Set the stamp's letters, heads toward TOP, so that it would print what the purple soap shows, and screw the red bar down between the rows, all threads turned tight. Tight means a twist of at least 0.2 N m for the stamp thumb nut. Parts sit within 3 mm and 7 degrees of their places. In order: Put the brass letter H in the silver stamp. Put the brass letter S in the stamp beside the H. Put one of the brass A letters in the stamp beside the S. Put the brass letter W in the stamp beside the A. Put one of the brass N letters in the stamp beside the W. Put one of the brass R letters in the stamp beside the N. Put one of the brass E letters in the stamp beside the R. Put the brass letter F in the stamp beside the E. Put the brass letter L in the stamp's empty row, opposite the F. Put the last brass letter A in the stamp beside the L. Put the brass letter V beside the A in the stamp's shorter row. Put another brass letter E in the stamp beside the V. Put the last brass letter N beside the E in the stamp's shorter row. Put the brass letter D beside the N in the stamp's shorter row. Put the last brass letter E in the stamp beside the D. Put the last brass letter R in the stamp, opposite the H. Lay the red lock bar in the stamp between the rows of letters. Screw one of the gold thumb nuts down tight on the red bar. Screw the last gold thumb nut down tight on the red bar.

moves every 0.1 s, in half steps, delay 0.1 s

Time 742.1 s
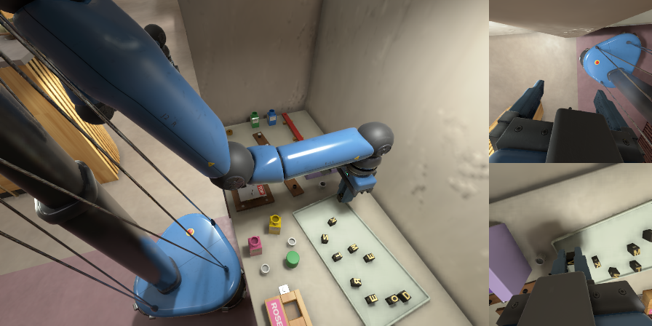C548 R566643338501600500519500402017e487584321 L419625457501600501501501400094e383590389

R452494518500460500500
R423500528500450500500
R402500535500442500500
R390500540500438500500
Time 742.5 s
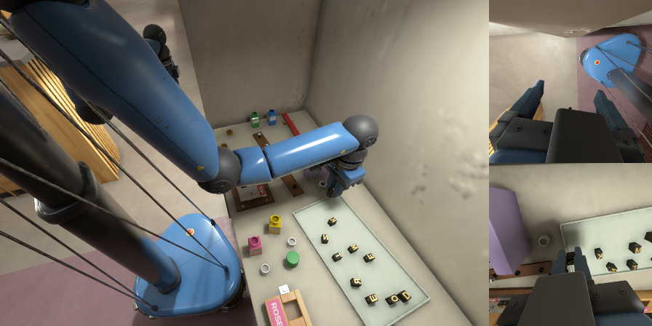C548 R556641342500600500545499411017e478587321 L420625457501600501501501400094e383590389

R384500543500440502500
R384500543500440502500
R384502543500438502500
R384502543500438502500
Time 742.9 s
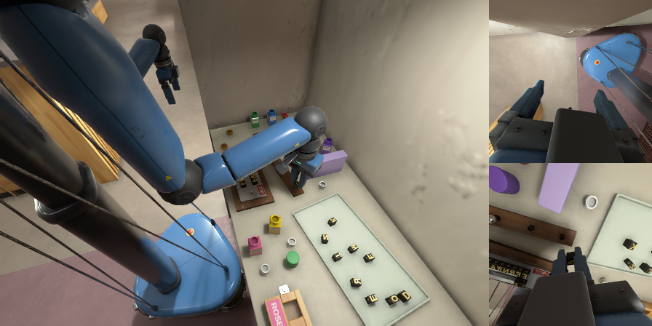C548 R531641352501600499580499441017e459591317 L419625457501600501501501400094e383590389

R384500543500440502500
R386500543502440502500
R390502540502440502500
R406502534500442502500
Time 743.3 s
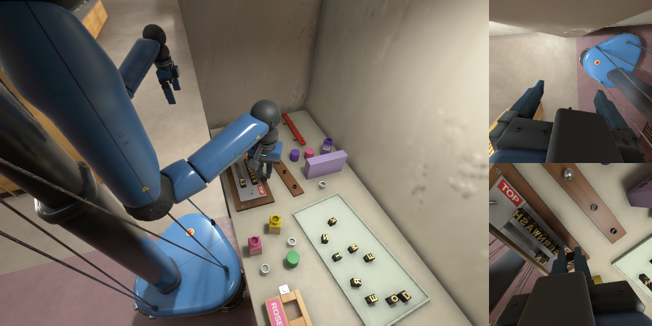C548 R505641361501600500599499484017e446591308 L419625457501600501501501400094e383590389

R425504528500448502500
R454518520500462502500
R477530511500480500500
R493528505502492500500
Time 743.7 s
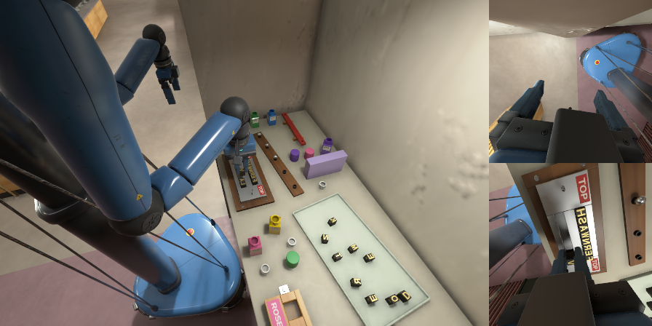C548 R489643367500600499598500522017e443590302 L419625457501600501501501400094e383590389

R498520502
R500510500
hold
R500500500
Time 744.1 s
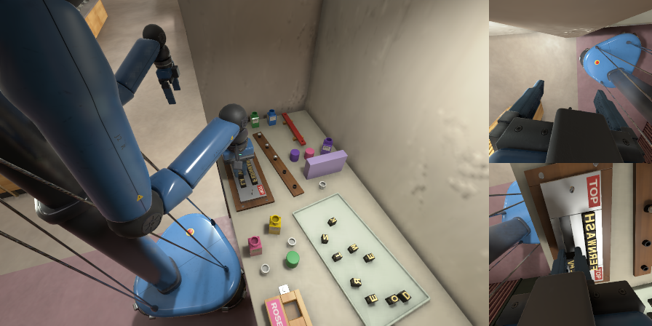C548 R488648368500600500597500525017e443590301 L419625457501600501501501400094e383590389

hold
R500500500
R501502496
R501504494
R499506496
